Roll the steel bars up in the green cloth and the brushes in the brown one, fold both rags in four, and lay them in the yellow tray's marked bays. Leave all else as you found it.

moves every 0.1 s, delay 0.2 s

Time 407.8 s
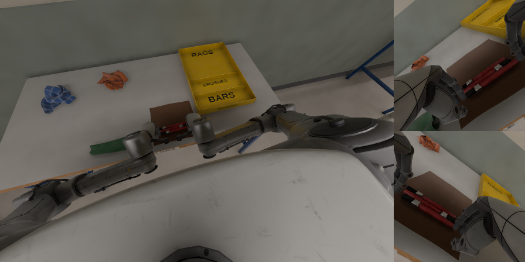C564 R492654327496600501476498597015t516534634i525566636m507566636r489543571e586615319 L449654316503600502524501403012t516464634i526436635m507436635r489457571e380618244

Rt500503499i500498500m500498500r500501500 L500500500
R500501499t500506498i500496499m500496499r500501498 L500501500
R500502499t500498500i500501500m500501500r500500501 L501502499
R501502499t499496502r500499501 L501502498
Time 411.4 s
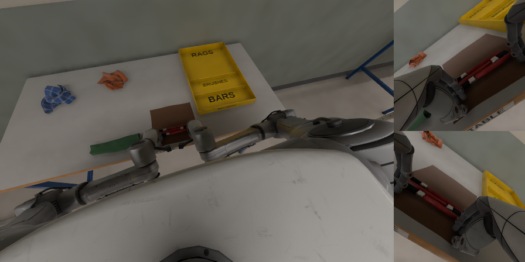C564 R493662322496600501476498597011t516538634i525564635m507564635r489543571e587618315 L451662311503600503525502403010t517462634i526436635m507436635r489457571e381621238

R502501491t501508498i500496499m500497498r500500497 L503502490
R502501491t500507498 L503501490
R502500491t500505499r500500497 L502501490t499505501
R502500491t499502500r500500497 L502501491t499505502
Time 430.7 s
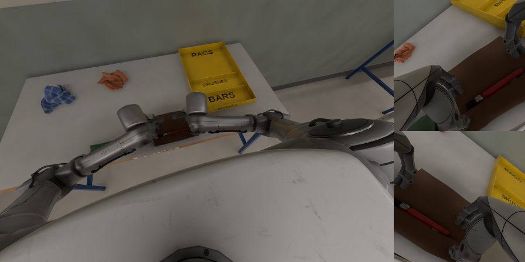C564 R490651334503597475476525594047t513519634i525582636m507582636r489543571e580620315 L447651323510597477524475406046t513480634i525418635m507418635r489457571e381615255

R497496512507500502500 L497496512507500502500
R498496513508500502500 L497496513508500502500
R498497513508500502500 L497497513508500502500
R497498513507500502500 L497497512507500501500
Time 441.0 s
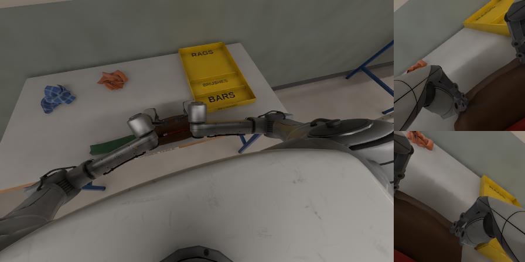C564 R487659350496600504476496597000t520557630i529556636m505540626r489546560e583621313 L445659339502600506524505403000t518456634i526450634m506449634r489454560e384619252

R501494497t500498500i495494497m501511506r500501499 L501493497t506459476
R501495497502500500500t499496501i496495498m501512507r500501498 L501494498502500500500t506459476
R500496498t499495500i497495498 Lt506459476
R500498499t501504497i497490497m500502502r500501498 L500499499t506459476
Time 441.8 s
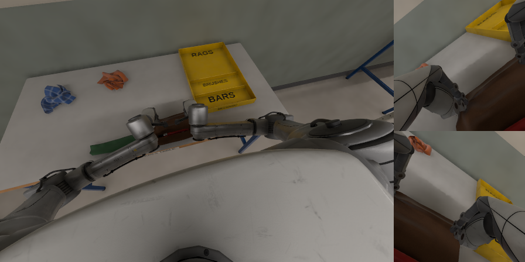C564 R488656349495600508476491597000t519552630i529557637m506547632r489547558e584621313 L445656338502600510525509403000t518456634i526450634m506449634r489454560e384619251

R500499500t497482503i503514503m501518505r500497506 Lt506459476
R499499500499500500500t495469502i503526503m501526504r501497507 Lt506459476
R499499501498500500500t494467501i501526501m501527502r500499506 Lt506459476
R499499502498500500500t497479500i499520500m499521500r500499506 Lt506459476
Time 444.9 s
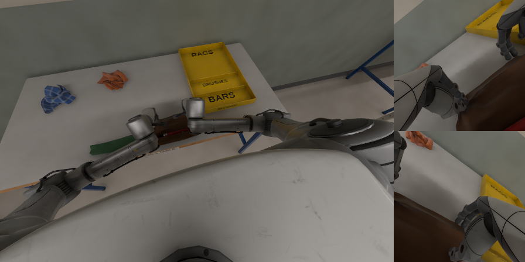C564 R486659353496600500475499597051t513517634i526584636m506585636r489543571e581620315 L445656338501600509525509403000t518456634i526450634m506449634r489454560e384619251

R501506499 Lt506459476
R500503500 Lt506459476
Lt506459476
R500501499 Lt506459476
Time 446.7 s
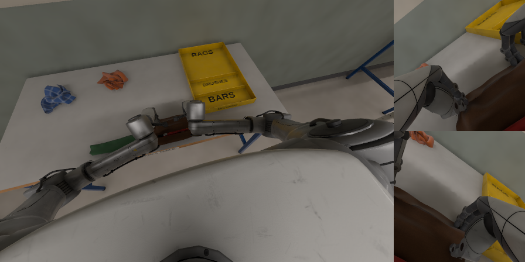C564 R486662352496600500475499597032t514524634i526572635m506572635r489543571e582621314 L445656339501600510525509403000t518456634i526450634m506449634r489454560e384619251

Rt501505500i500496500m500496500 Lt506459476
R501501497t501505500i500496500m500496500 Lt506459476
R501501498500501499500t501505500i500496500m500496500 Lt506459476
R501501498t501505500i500496500m500496500 Lt506459476
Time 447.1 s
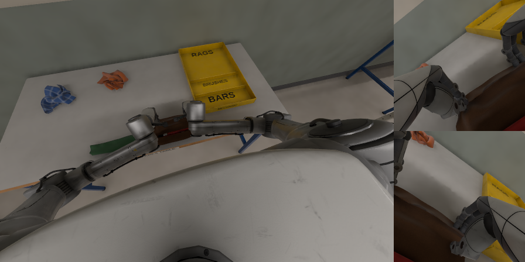C564 R486662351496600500475499597022t515529634i526568635m506567635r489543571e582621314 L445656339501600510525509403000t518456634i526450634m506449634r489454560e384619251

R500501498500500500500t501505500i500496500m500496500 Lt506459476
R501501497t501505500i500496500m500496500 Lt506459476
Rt501505500i500496500m500496500 Lt506459476
R501501498t501505500i500496500m500496500 Lt506459476
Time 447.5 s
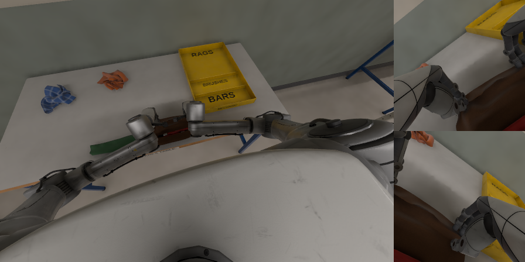C564 R486662351496600499476500597012t516534634i526563635m506562635r489543571e582621314 L445656339502600510525509403000t518456634i526450634m506449634r489454560e384619251

R501502498t501505500i500495500m500495500 Lt506459476
Rt501505500i499495500m500495500 Lt506459476
Rt501506500i499495500m500495500 Lt506459476
Rt501506500i500495500m500495500 Lt506459476
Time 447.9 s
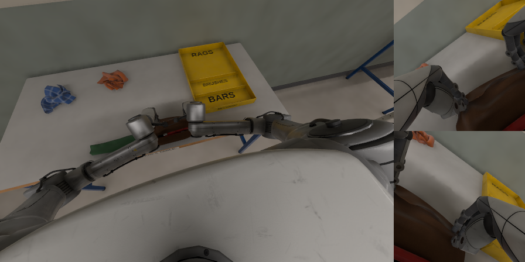C564 R486662350496600499476500597003t517539635i526558635m506557635r489543571e582621314 L445656339501600510525509403000t518456634i526450634m506449634r489454560e384619251

R500502499i500495499 Lt506459476
Rt501510497i499495498m500496498 Lt506459476
Rt502518494i497492497m500492496r500500497 Lt506459476
Rt503523492i496489496m499490495 Lt506459476
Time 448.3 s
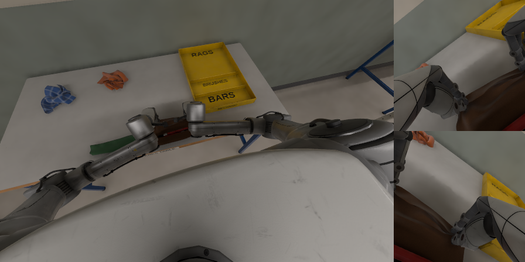C564 R486662350496600500476500597000t517539636i527554636m507554636r489543571e582621314 L445656339501600510525509403000t518456634i526450634m506449634r489454560e384619251

Rt503523492r500500497 Lt506459476
Rt503523492r500500497 Lt506459476
Rt503523492r500500497 Lt506459476
Rt503523492r500500497 Lt506459476
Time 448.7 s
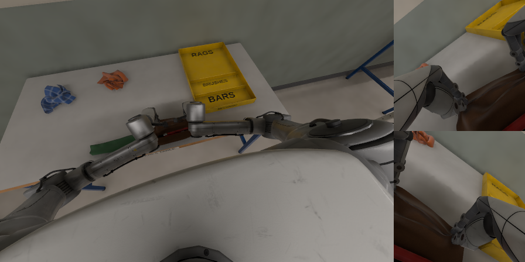C564 R486662350496600500476500597000t517540636i526553635m507553636r489543568e582621314 L445656339501600510525509403000t518456634i526450634m506449634r489454560e384619251

R501500498t503523492r500501497 Lt506459476
R502498498501500500500t503522492r500501497 Lt506459476
R502496497502500501500t503522492r500501497 Lt506459476
R502493497503500501500t503522492r500501497 Lt506459476
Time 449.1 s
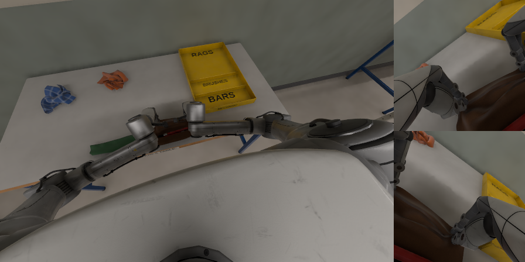C564 R486662350496600500476500597000t517541636i526553635m506553636r489544564e582621313 L445656339502600509525509403000t518456634i526450634m506449634r489454560e384619251

R502491497503500501500t503522492 Lt506459476
R502492497503500500500t503522492r500501499 Lt506459476
R501492498503500500500t503522492r500501499 Lt506459476
R501492498503500501500t503522492 Lt506459476
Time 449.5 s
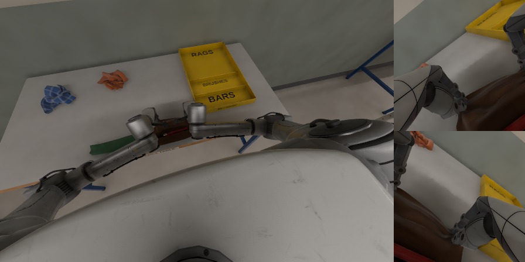C564 R487659349495600504476495597000t517540636i526553635m506553636r489545561e583622313 L445656339501600510525509403000t518456634i526450634m506449634r489454560e384619251

R501493498503500501500t503522492 Lt506459476
R501496498t503522492e501497502 Lt506459476
Rt503522492 L500499499500500501500t506459476
R500499499t503522492 Lt506459476
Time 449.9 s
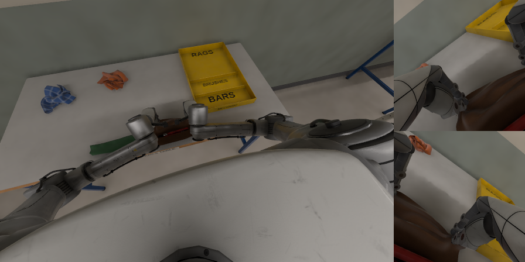C564 R488656349494600508476491597000t517540636i526553635m506553636r489546560e584621312 L445656339502600509525509403000t518456634i526450634m506449634r489454560e384619251

Rt503522492 Lt506459476
Rt503522492 Lt506459476
Rt503522492 Lt506459476
R501498498501500500500t503522492 L501498497501500500500t506459476
R501497496502500500500t503522492 L502496495t506459476
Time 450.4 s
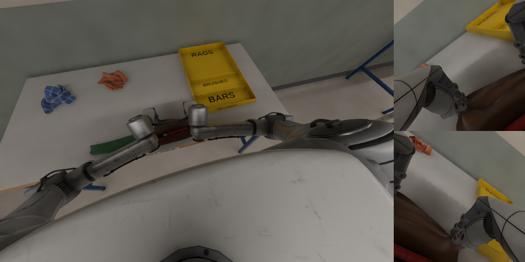C564 R488657349495600508476491597000t517540636i526553635m506553636r489546560e584621313 L445656338501600509525509403000t518456634i526450634m506449634r489454560e384619251

R501495494502500501500t503522492 L502493493502500500500t506459476
R501494492503500501500t503522492 L502491492503500501500t506459476
R502494491503500501500t503522492 L503491490504500501500t506459476
R502495491503500501500t503522492 L503492489503500501500t506459476e497500496
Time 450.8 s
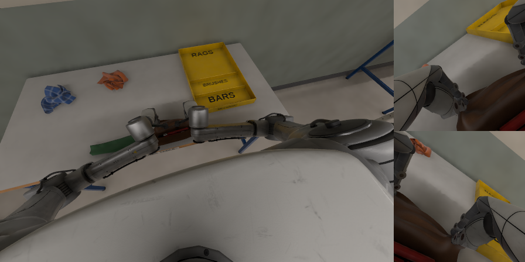C564 R488655347494599511476488596000t517540636i526553635m506553636r489546560e584622311 L445654336500599512525512404000t518456634i526450634m506449634r489454560e384619249

R503495491504500501500t503522492 L503492489503500501500t506459476
R502495490504500501500t503522492 L503493489504500501500t506459476
R502495489504500501500t503522492 L504494488504500501500t506459476
R503495488504500501500t503522492 L503495487504500501500t506459476
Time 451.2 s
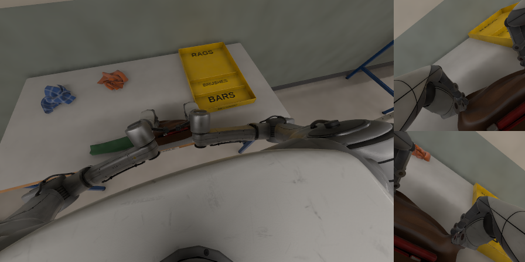C564 R489653344492598516476483596000t517540636i526553635m506553636r489546560e586623309 L447651332499598518525517405000t518456634i526450634m506449634r489454560e383620247

R503496489504500501500t503522492e503501497 L503495487504501501500t506459476
R503497490503500500500t503522492 L503496488503501501500t506459476
R502498493503500500500t503522492 L503497492503500501500t506459476
R501498495t503522492 L502498495t506459476
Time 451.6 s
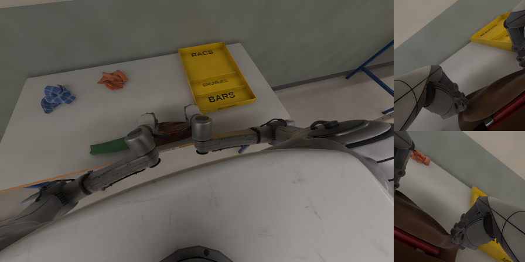C564 R490651340491597521476477594000t517540636i526553635m506553636r489546560e587624307 L448649328498597523524523405000t518456634i526450634m506449634r489454560e383621243

Rt503522492 Lt506459476
Rt503522492 Lt506459476
Rt503522492 Lt506459476
Rt503522492 Lt506459476
R500499498t503522492 L500499498t506459476
R501499497501500500500t503522492 L501498496501500501500t506459476
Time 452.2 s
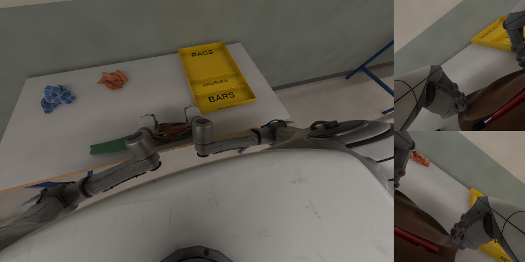C564 R490651339491597523476476594000t517540636i526553635m506553636r489546560e587624306 L448648327498597524524524406000t518456634i526450634m506449634r489454560e384622241

R501499495502500501500t503522492 L502498494502500501500t506459476
R502498492503500501500t503522492 L503497492502500501500t506459476
R503498490503500501500t503522492 L503496490503500501500t506459476
R503497489503500501500t503522492 L503496488504500501500t506459476e498500493
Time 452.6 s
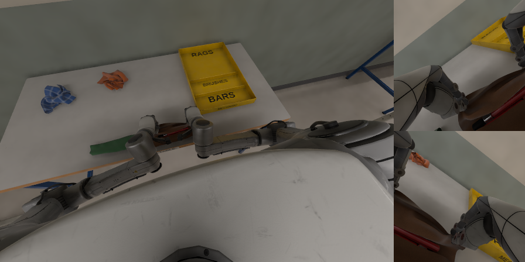C564 R490650337490596525477473593000t517540636i526553635m506553636r489546560e587625305 L449648325496596526524526406000t518456634i526450634m506449634r489454560e384623240

R503497489504500501500t503522492 L503496487504500501500t506459476
R503498489504500501500t503522492 L503497487504500501500t506459476
R503500489504500501500t503522492 L503498487504500501500t506459476
R503500488504500501500t503522492 L503499487504500501500t506459476
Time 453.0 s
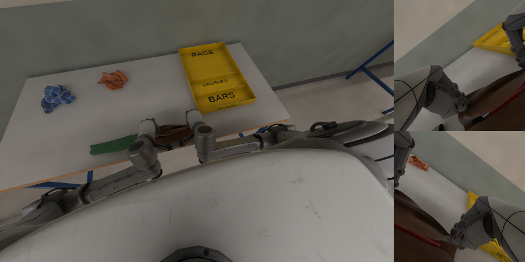C564 R491649333489595530477468592000t517540636i526553635m506553636r489546560e589626302 L450646320495595532523532408000t518456634i526450634m506449634r489454560e384623236

R503500488504500501500t503522492e502502495 L503500487504500501500t506459476
R503501487504500501500t503522492e502502495 L503500487504500501500t506459476
R503502488504500501500t503522492e502502493 L504501487504500501500t506459476
R503502489503500501500t503522492e502502492 L504501488504500501500t506459476
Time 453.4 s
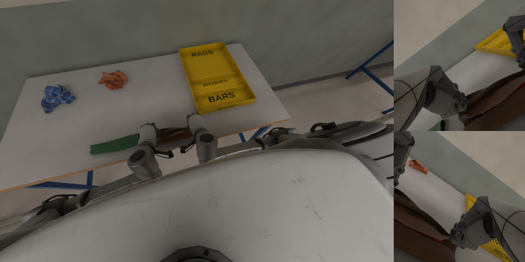C564 R492649329487593536477462590000t517540636i526553635m506552636r489546560e590627299 L451646315494593537523537410000t518456634i526450634m506449634r489454560e384625231

R502501490503500501500t503523492e502502494 L503500489503501501500t506459476
R502501492t503522492 L502500491502501501500t506459476
R501500495502500500500t503522492 L501500494t506459476
R501500497t503523492 Lt506459476
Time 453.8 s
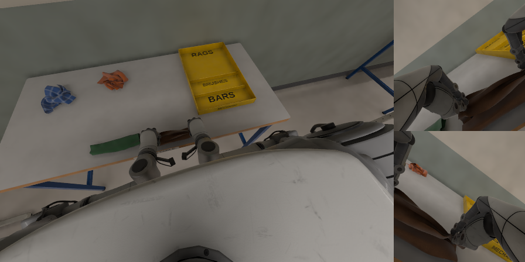C564 R493650325486591539478458588000t517540636i526553635m506552636r489546560e591628296 L452646311493591541522542412000t518456634i526450634m506449634r489454560e384625227

Rt503523492 Lt506459476
Rt503523492 Lt506459476
Rt503523492 Lt506459476
Rt503523492 L501500499501500500500t506459476
R501500498501500500500t503523492 L501501497t506459476
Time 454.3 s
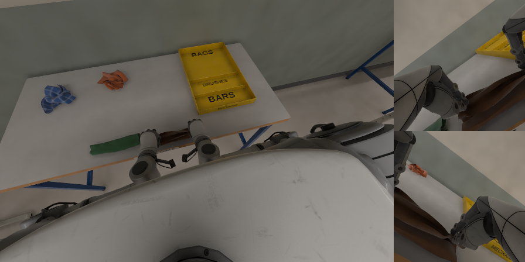C564 R493650324486590540478457588000t517540636i526553635m506552636r489546560e591628295 L452646311493591542522542412000t518456634i526450634m506449634r489454560e385625226

R501502495502500501500t503523492 L501503494502500501500t506459476
R502504492503500501500t503523492 L502506492503500501500t506459476
R502505491503500501500t503523492 L503508490504500501500t506459476
R503505490504500501500t503523492 L503508490504500501500t506459476e500500491
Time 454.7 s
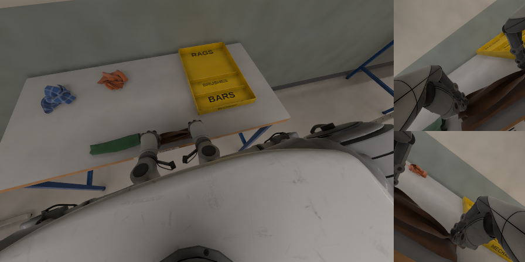C564 R494651323486589543478455587000t517540636i526553635m506553636r489546560e592629294 L452648309492589544521545413000t518456634i526450634m506449634r489454560e385626224

R503506491504500501500t503523492 L502509490504500501500t506459476e500499492
R502507491503500501500t503523492 L502511490503500501500t506459476e500500491
R502506492503500501500t503523492 L502512491503500501500t506459476e501500491
R502506493503500501500t503523492 L502511492503500500500t506459476e501500493
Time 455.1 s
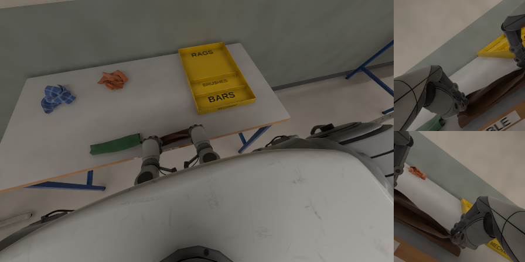C564 R494654320485587547479451584000t517540636i526553635m506553636r489546560e593629291 L453652305491587549521550416000t518456634i526450634m506449634r489454560e385626220

R502505494t503523492 L502510493502500500500t506459476
R501504495502500500500t503523492 L502508495502500501500t506459476
R501502496t503523492 L501505496t506459476
Rt503523492 Lt506459476
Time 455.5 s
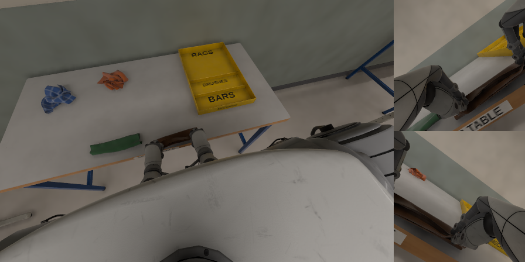C564 R495656317484585550479447583000t517540636i526553635m506553636r489546560e594630289 L454656303490585552521553418000t518456634i526450634m506449634r489454560e386626217

Rt503523492 L500500499t506459476
Rt503523492 Lt506459476
Rt503523492 Lt506459476
Rt503523492 Lt506459476
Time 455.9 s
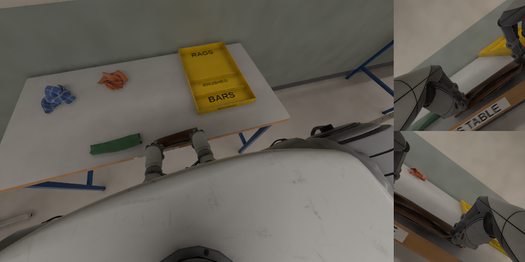C564 R495657317484585551479447582000t517541636i526553635m506553636r489546560e594630289 L454657303490585552521553418000t518456634i526450634m506449634r489454560e386626217

Rt502521492i497491496m499492495 Lt505462479i493517491m498516490
R501500498t500508496i500505501m501504499r500499503 L501500498t501481491i498502498m500501497r500501503
R501501497t497487499i502522503m501523501r500499507 L501501497t497510499i501480502m500480501r500501507
R501501496t496475499i501530501m501533500r500499508 L501501496t495528501i502465502m500468502r500501508
R501501496t496473500i500529500m500528500r500499506 L501501496t494535501i500469501m500470502r500501506
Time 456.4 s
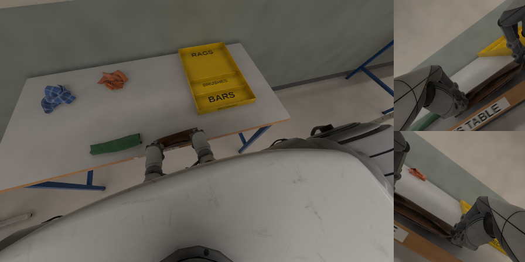C564 R495657317484585551479447582000t517541634i526557636m507558635r489545563e594630288 L454657302490585552521553418000t518454633i526445635m507444633r489455563e386626217

R501501497t497483499i499518498m500515499r500499505 L501501496t496524500i499480499m500480500r500501505
R501502497t499495499i499509498 L501501497t499508499m500492500r500501503
R501502496r500499502 L501501497m500498500r500501502
R501501496 L501501496
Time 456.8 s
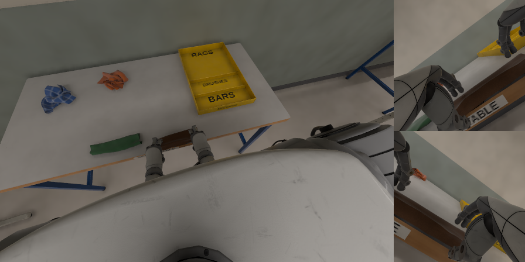C564 R496658316484585551479447582055t513515634i526586637m507586635r489544570e594630288 L454658301490585552521553418056t513486634i526414635m507413635r489456570e386626216

R501501496 L501501496
R501501497 L501502496
R501501497 L501502497
R501501497 L501501497
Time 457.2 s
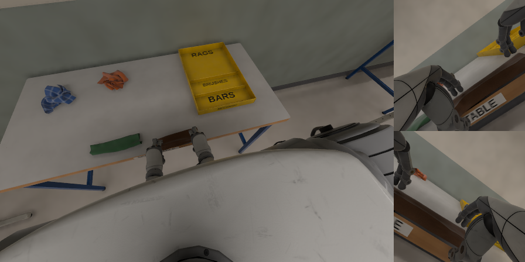C564 R496658314484585551479447582056t513515634i526587636m507587635r489543571e594631287 L455659300490585552521553418055t513485634i526413635m507413635r489457571e386627215

R501501496 L501501497
R501501496e499500502 L501501496
R501501496 L501501496
R501501497 L501501497
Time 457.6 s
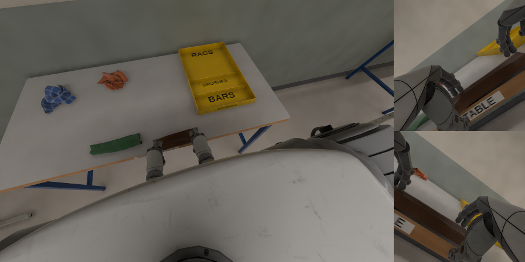C564 R496659313484585551479447582056t513515634i526587636m507587635r489543571e594631286 L455659299490585552521553418055t513485634i526413635m507413635r489457571e387627214

R501501497 L501501497
R501501497 L501501497
hold
hold
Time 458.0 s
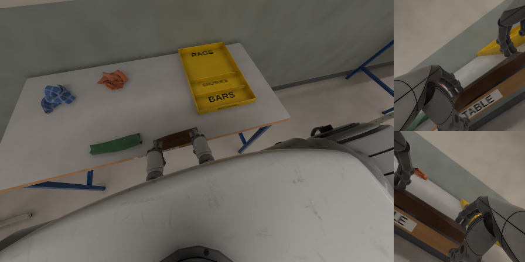C564 R496660312484585551479447582056t513515634i526587636m507587635r489543571e595631286 L455660298490585552521553418055t513485634i526413635m507413635r489457571e387627213

hold
R500496499 L501496498
R500492499 L501492498
R501486498 L500486498e497498502
R502482498 L499482498e496497503
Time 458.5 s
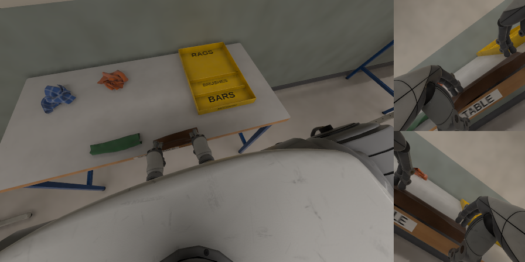C564 R496658312484585551479447582056t513515634i526587636m507587635r489543571e594631286 L455659297490585552521553418055t513485634i526413635m507413635r489457571e387627213

R505480500498499499500 L496480497498501499500e494495502
R508479503495497498500 L492479498495501499500e490493501
R512479507492495497500 L486478499491501498500e485489503
R516480510490494496500 L481478499489502498500
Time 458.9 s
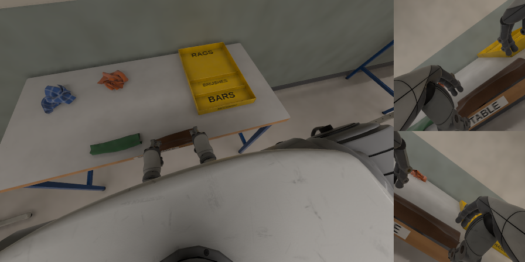C564 R498651312484587547477450584056t513515634i526587636m507587635r489543571e596629288 L454651297491587549520550416055t513485634i526413635m507413635r489457571e384625213

R518480511488494495500 L479479499488503498500
R517480511488494495500 L480480499488503498500e482484501
R513485507491495497500e516492495 L486485499491502498500e513507468
R508491504495497498500e510505473 L493493498e527518459
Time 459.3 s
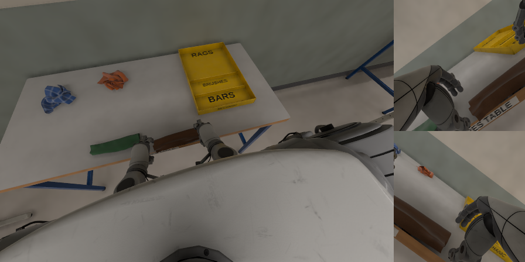C564 R505643316486594531467467588056t513515634i526587636m507587635r489543571e605621295 L445643296496594534518534408055t513485634i526413635m507413635r489457571e375618214

Re504508477 Le519512475
R502498499 L499499498501499501500
hold
hold
